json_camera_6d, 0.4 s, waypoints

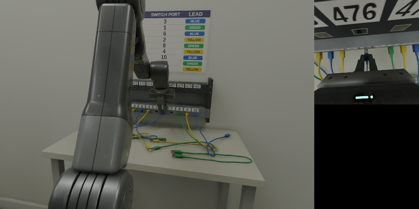R 28 33 925, 7 77 63, 98 7 -19, 12. Base. Camera 1144, 3 -98 -22
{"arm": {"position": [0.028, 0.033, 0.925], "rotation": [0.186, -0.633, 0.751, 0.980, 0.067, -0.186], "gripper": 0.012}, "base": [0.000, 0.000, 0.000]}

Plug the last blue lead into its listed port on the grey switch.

{"arm": {"position": [0.030, 0.031, 0.935], "rotation": [0.186, -0.634, 0.751, 0.980, 0.068, -0.186], "gripper": 0.000}, "base": [0.000, 0.000, 0.000]}
